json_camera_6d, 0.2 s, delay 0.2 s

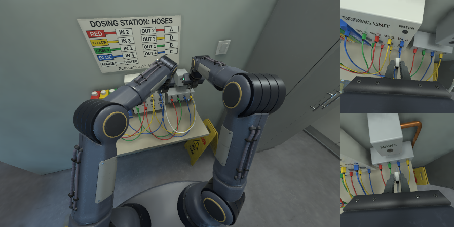R 121 -170 725, -7 23 97, 99 -11 10, 16. L -53 -130 672, -17 26 95, 94 -25 24, 16. Base. Camera 706, 0 -68 -73
{"right": {"position": [0.121, -0.170, 0.725], "rotation": [-0.134, -0.966, 0.219, 0.988, -0.114, 0.102], "gripper": 0.016}, "left": {"position": [-0.053, -0.130, 0.672], "rotation": [-0.301, -0.933, 0.197, 0.938, -0.251, 0.240], "gripper": 0.016}, "base": [0.000, 0.000, 0.000]}

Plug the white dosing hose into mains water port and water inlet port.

{"right": {"position": [0.107, -0.192, 0.757], "rotation": [-0.215, -0.954, 0.207, 0.969, -0.183, 0.166], "gripper": 0.000}, "left": {"position": [-0.060, -0.162, 0.721], "rotation": [-0.223, -0.953, 0.205, 0.966, -0.189, 0.174], "gripper": 0.000}, "base": [0.000, 0.000, 0.000]}
